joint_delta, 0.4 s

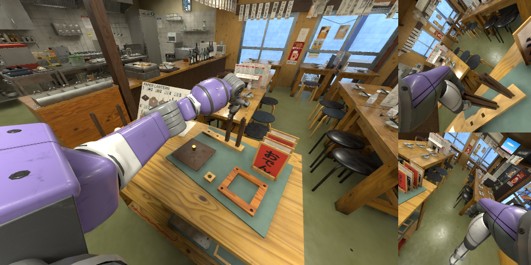R joints 85 88 -37 121 -97 82 -148, 421 -361 354, 0 0 -100, 100 0 0, 96, tips 15 -12 123, 21 106 124, 4 106 125, -13 107 122. L joints 94 32 -56 54 41 -67 11, 708 321 201, 1 26 -97, -100 2 0, 5, tips 15 -32 124, 16 -60 125, 7 -43 71, -10 -41 63. Torso joints 472. Base. Head 40 37. Camera 133 56 555, 61 51 -60, 65 -76 0

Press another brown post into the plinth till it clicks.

Rt500500500 L500500500500500500500495t501484495i502515494m500500495r500499495 B500500500 E500500
